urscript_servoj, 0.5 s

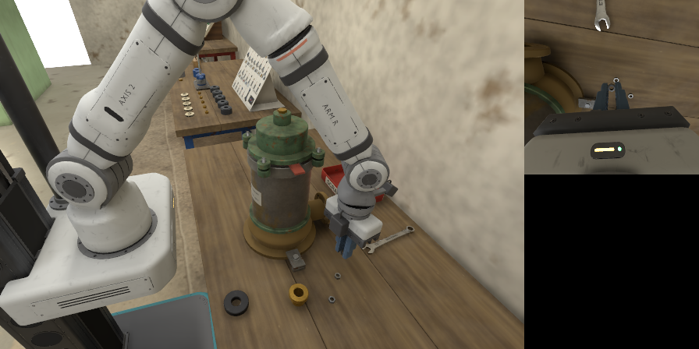R joints 19 36 109 0 35 -34, 539 -160 79, -1 1 -100, 27 -96 -1, 12. Torso joints 434. Base. Camera 260 -515 582, 21 79 -58, 96 -26 -2
servoj([0.3245, 0.6289, 1.9107, 0.0066, 0.6109, -0.5990])
rq_move(227)
set_torso([0.434])
set_base([0.000, 0.000, 0.0000])

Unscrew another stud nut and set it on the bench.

servoj([0.2798, 0.7775, 1.8324, 0.0154, 0.5347, -0.1932])
rq_move(255)
